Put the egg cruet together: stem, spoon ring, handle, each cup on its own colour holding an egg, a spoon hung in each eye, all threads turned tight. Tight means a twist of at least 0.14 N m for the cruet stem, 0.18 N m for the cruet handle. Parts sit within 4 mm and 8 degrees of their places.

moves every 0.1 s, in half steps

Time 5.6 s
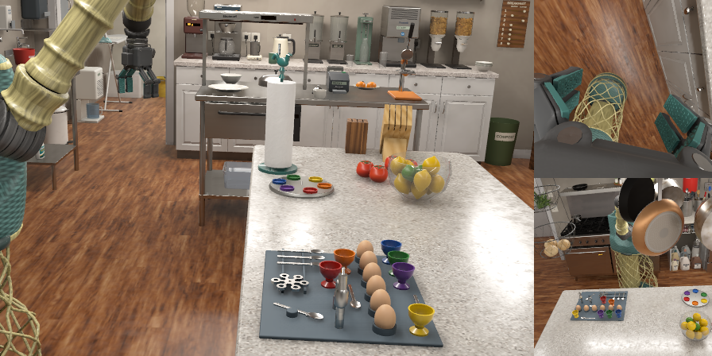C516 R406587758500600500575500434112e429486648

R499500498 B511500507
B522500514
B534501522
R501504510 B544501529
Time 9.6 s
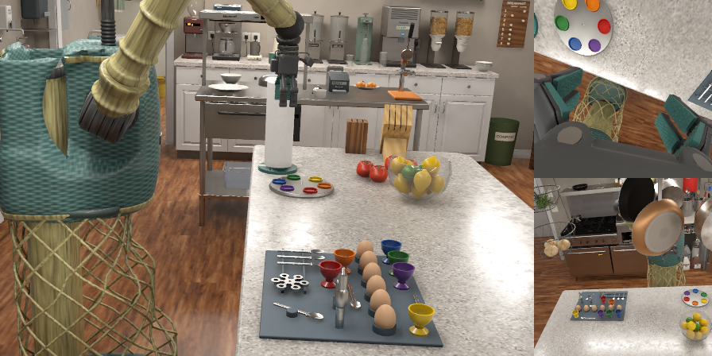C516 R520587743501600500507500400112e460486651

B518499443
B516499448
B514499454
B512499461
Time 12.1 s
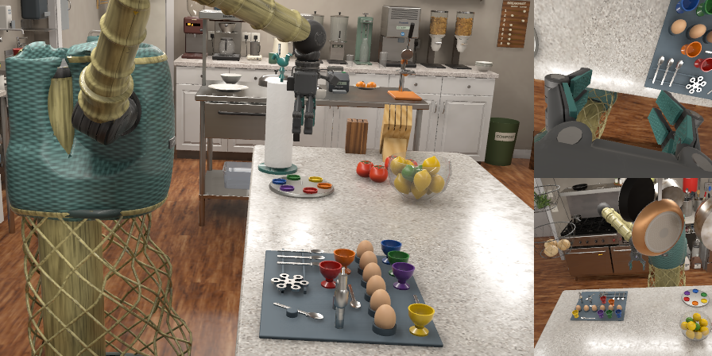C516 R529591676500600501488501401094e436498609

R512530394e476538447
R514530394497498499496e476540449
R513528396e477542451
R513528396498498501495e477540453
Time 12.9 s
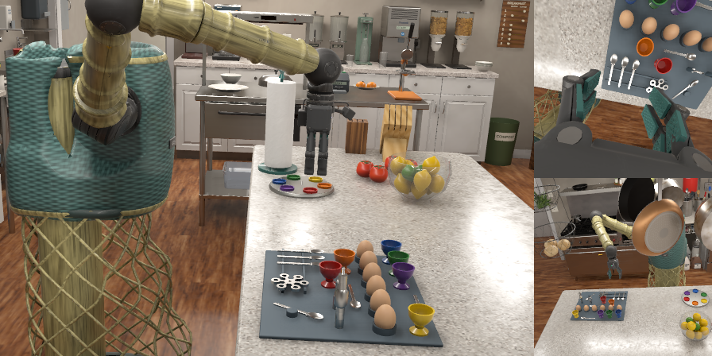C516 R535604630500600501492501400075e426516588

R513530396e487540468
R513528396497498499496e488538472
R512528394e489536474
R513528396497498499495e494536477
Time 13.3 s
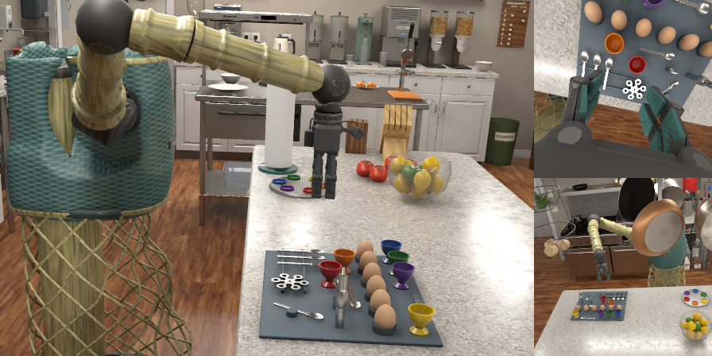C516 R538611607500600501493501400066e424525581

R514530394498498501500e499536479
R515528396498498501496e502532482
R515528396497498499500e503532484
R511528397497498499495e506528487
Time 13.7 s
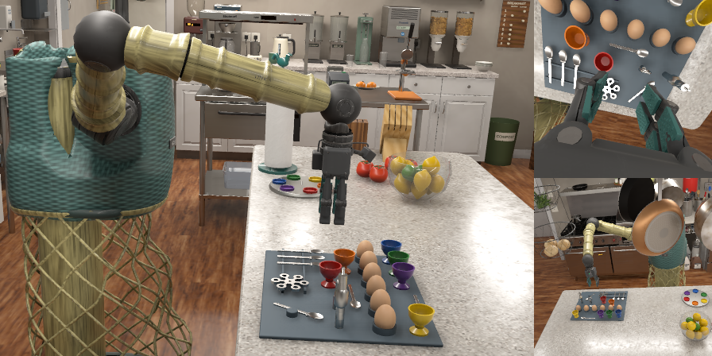C516 R541617583500600501495501400056e424533577

R512528394497498499500e511530488
R513528396498496501496e518530490
R513530402e521530493
R513530413497498499500e521526495
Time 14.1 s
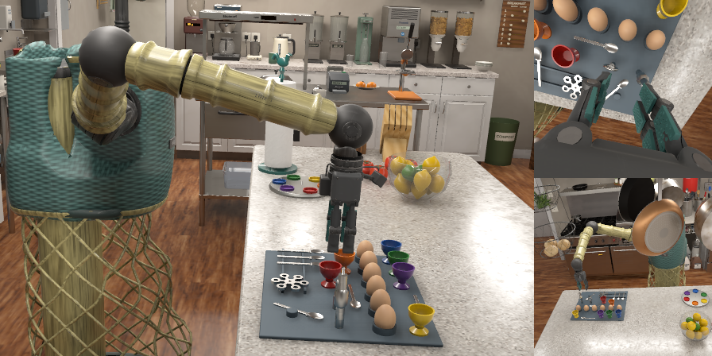C516 R543624560499600501497501400047e427540574

R508532444e515522495
R504532475
R502518495
R501502504
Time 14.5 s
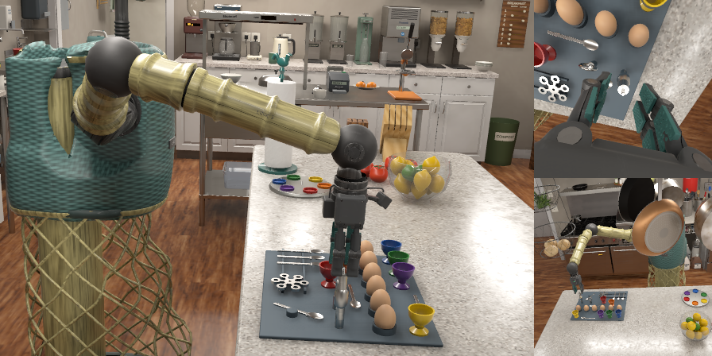C516 R544631552499600500497500400047e430544574

hold
hold
R501498502
hold
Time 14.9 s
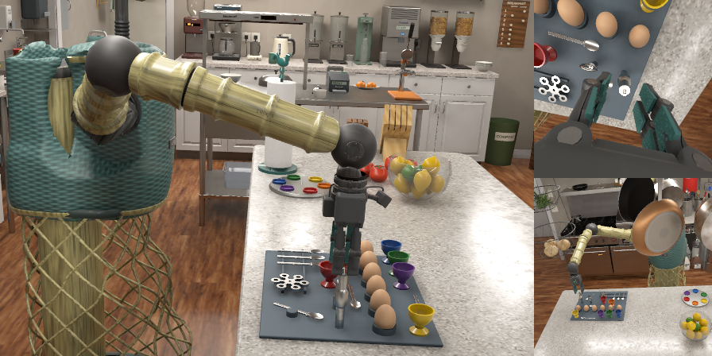C516 R544630553500600500497500400047e430543574

R500510500
R500530500
R500550500
R500566500
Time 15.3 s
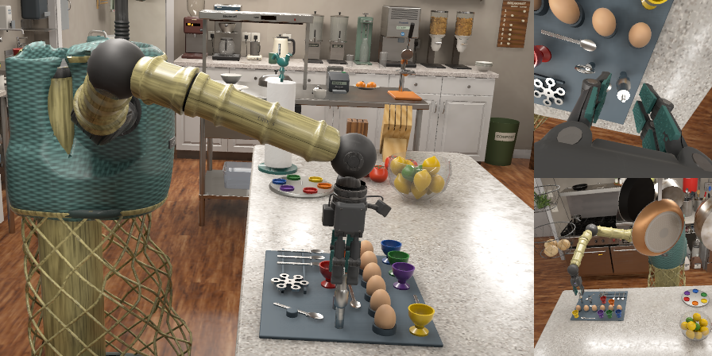C516 R544637552500600500497500400047e431545573

R500564500e513526494
R500550500
R499528503
hold
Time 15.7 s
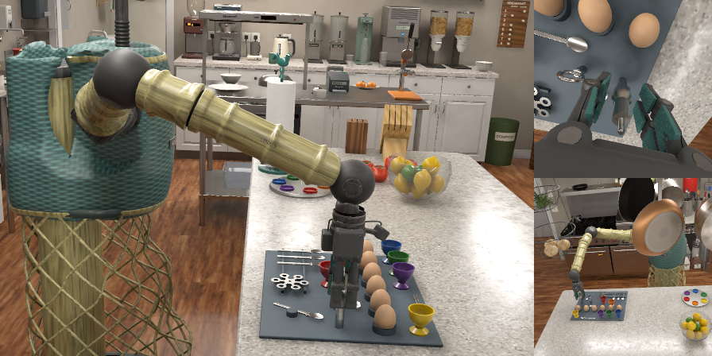C516 R545648552500600500497500400047e434549573

R499498504
hold
R501498502500500500460
R501498502500500500460
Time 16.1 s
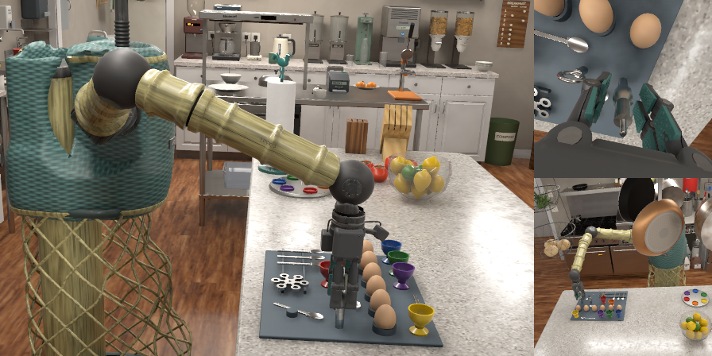C516 R545648552500600500497500400046e434549573

R498498501500500500460
R498498501500500500468
hold
hold
hold
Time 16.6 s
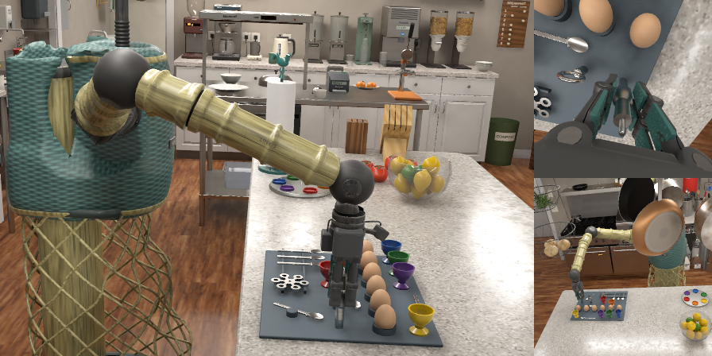C516 R545648552500600500497500400026e434549573

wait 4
R499496504
hold
hold
hold
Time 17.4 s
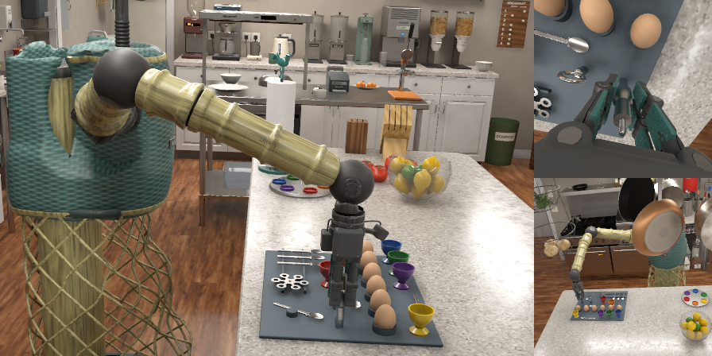C516 R545648552500600500497500400026e433549573

R501478502
R499454504
R499422511500496500500e482476504
R500404523500490500500e479472505
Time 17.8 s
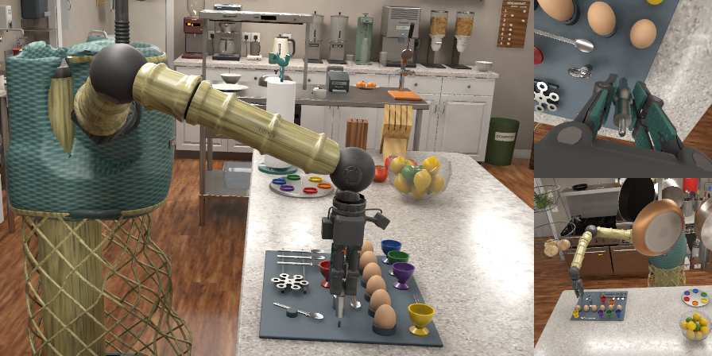C516 R544639553500600500498500400026e431546573

R500406549500480500500e479468507
R498426575500472500500e481470506
R497456590499466503500e487478506
R497482596501462502500
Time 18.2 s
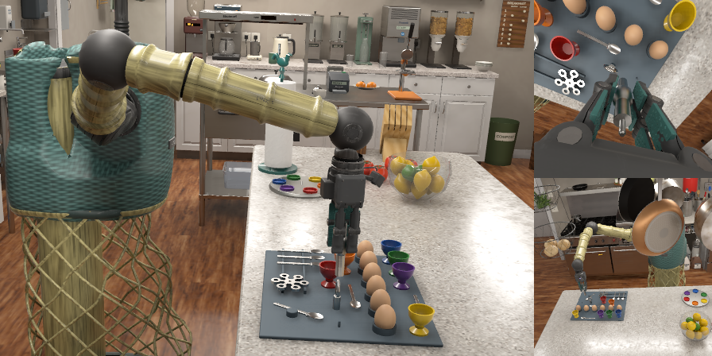C516 R544624566500600499518499402026e427540575

R497500596501460502500
R496502594502460499500
R496502592502462499500e503496501
R495504590502462499500e510498503
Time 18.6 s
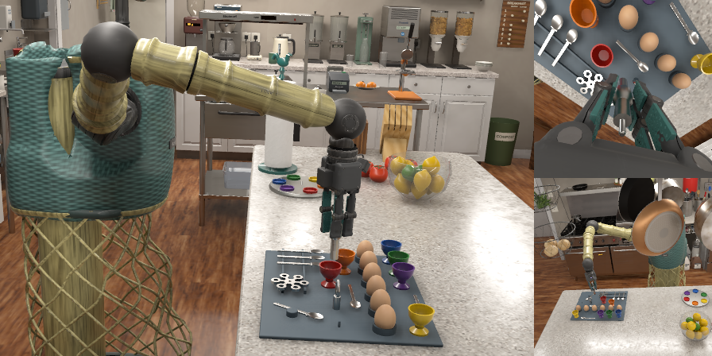C516 R543624587500600499546499411026e427537576

R498506594502462499500e515494507
R499502596502462499500e516490509
R496500594500462500500e521490512
R496502592500462500500e524490513
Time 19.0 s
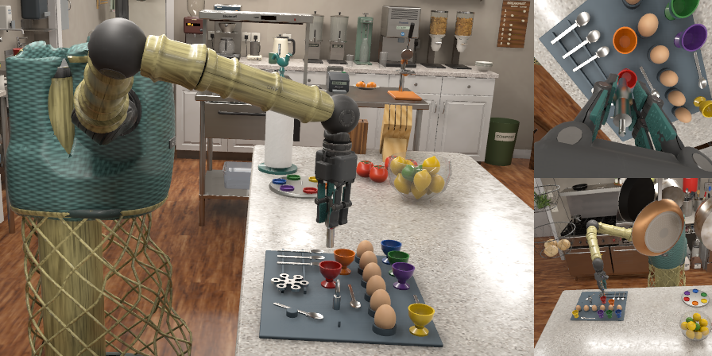C516 R543625607500600499569499428026e431535578

R496504592503462501500e526490514
R496504594503462501500e529488516
R496504594502462499500e532488519
R497502596502460499500e532488521
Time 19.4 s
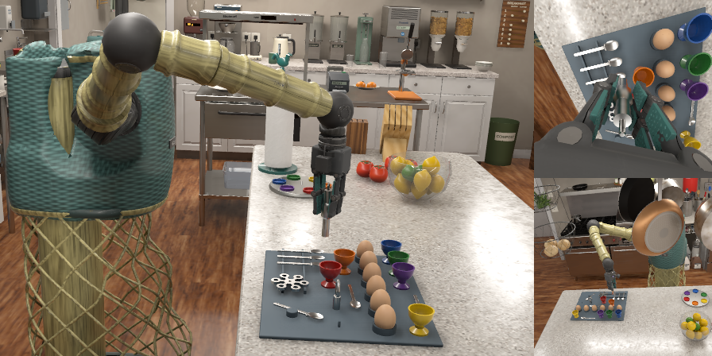C516 R542627626500600499587500450026e437532582

R496502594502462499500e535490522
R496502594500462500500e538488525
R496502592500462500500e541488526
R496504592502462499500e541488528
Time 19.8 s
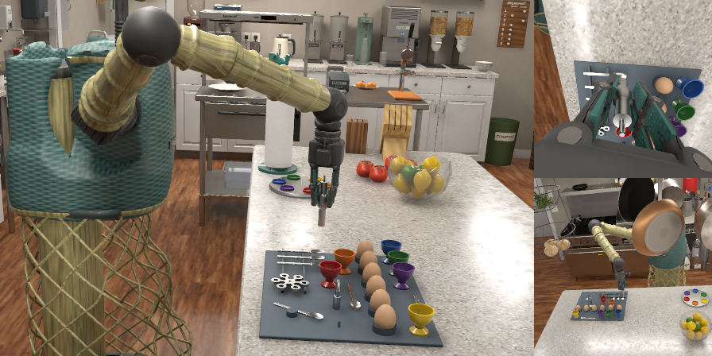C516 R541628647500600499597500478026e446529587

R498502594502462499500e545488531
R498504592503462501500e547492532
R498504592503462501500e548492534
R496504594502462499500e549492538
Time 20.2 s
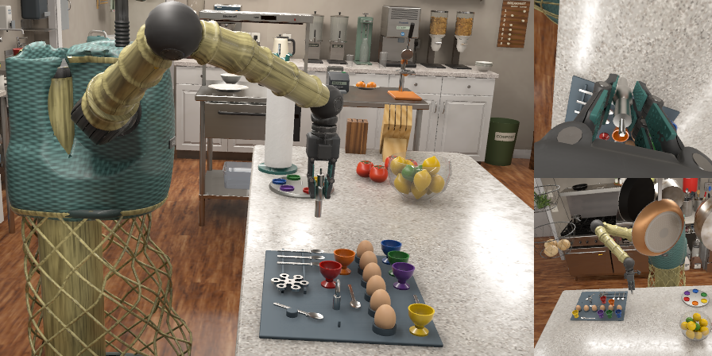C516 R541628664500600500600500503026e456527595

R496502592500462500500e550492540
R496502592500462500500e550494542
R498502592502462499500e552498546
R498504594502462499500e550498546
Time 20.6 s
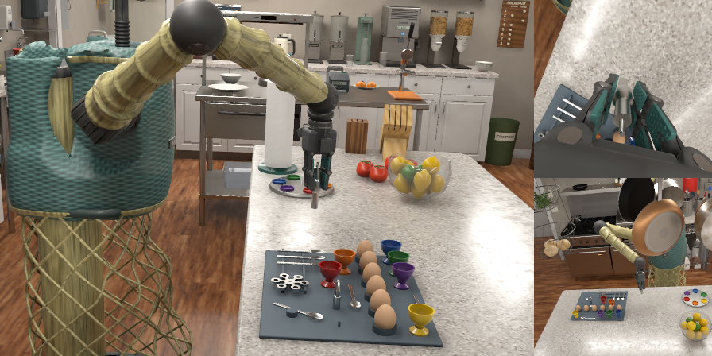C516 R540629687500600499594500535026e467525604

R498504592502462499500e551498550
R498502592502462499500e552500554
R496502594502462499500e552502554
R498504592502462499500e550504555
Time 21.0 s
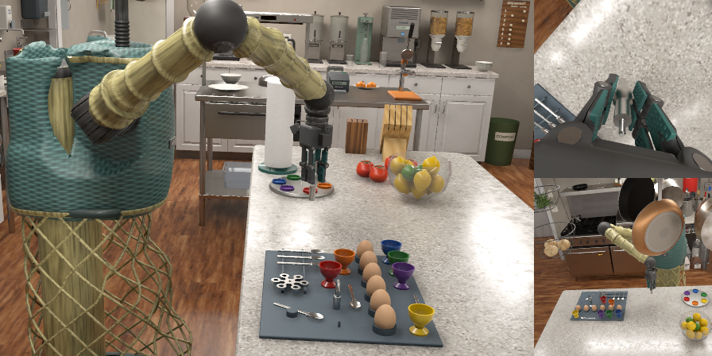C516 R540630707500600500580500560026e479525616

R497504590500462500500e549506557
R498504592500462500500
R498504592502462499500
R496502592502462499500e544510561
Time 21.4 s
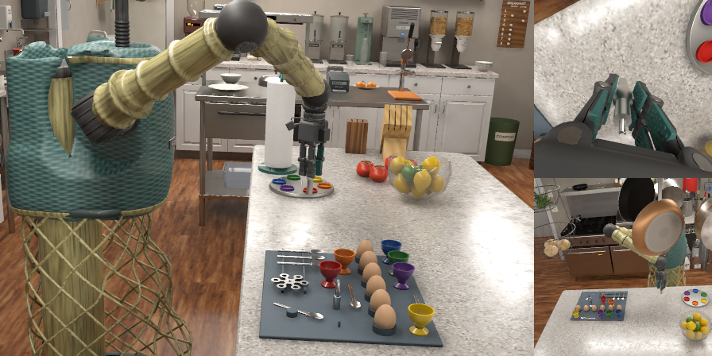C516 R539632727500600500559500581026e489525630

R495502590502462499500e544514561
R498504592502462499500e544514565
R498504594502462499500e542516568
R498504592500462500500e539518569
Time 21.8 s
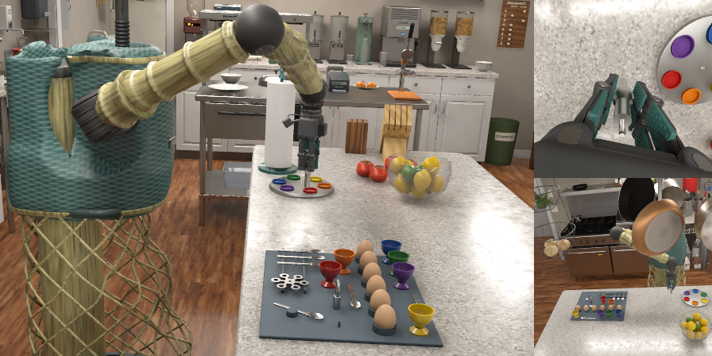C516 R539633747500600500534500594026e499528644

R496504592500462500500e537518570
R496504592502462499500e535520571
R498504592502462499500e533520571
R498504592502462499500e529522572
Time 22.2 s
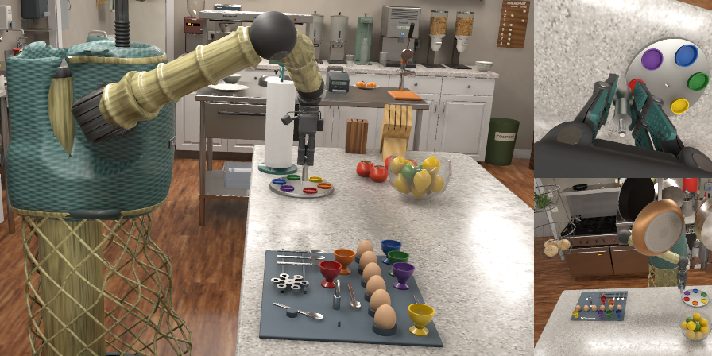C516 R538634768500600500505500600026e507533660

R498504592502462499500e527522573
R497504590502462499500e525524574
R495506584502464499500e521524569
R496510575502470499500e518526564
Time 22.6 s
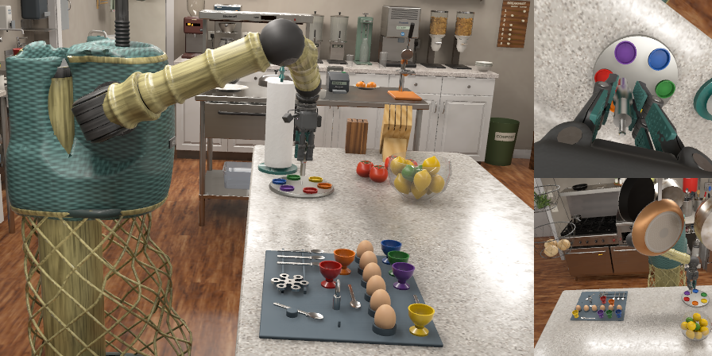C516 R537635787500600500477500597026e512538676

R498520549500480500500e513524544
R500526523500490500500e510520522
R500518506
hold
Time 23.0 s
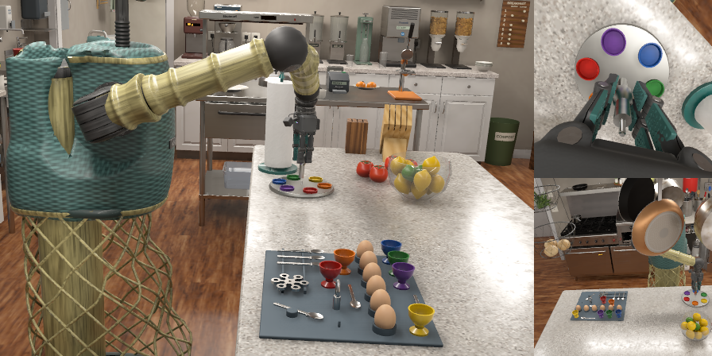C516 R537640794499600500467500595026e514542683

hold
hold
hold
hold
R499500498
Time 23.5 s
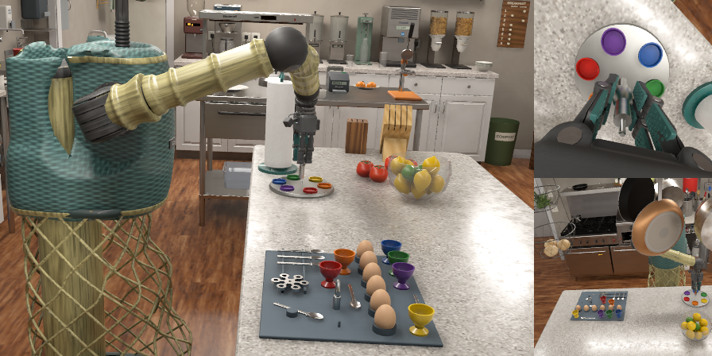C516 R537640794500600500467500595026e514542683

hold
R499500498
hold
hold
hold
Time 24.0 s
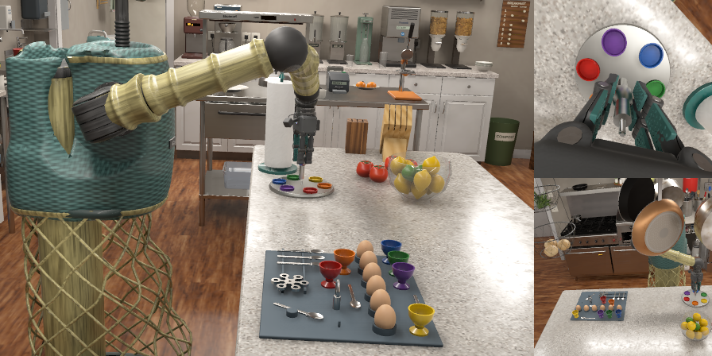C516 R537640794500600500467500595026e514542683

R503500501
R505502502501500497500
R503502503
R501502502
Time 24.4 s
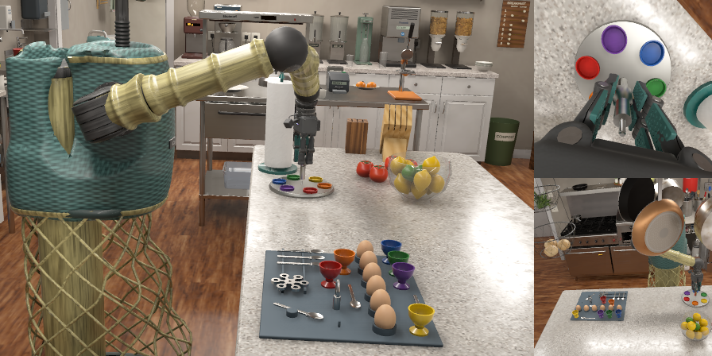C516 R538640794501600500467500595026e514542683

R500504500
R500506500
R500508500
R500510500
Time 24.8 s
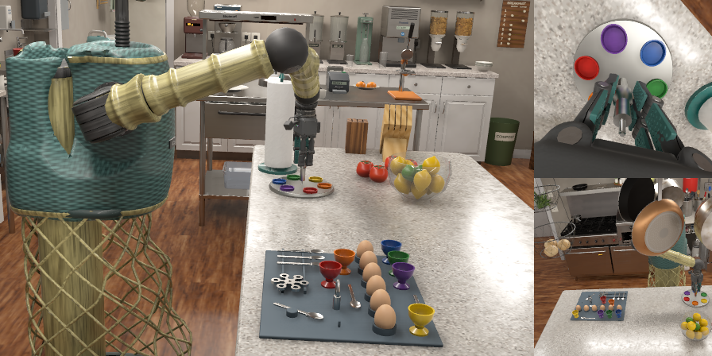C516 R538642794501600500467500595026e515543684

R500512500
R500514500
R500510500
hold
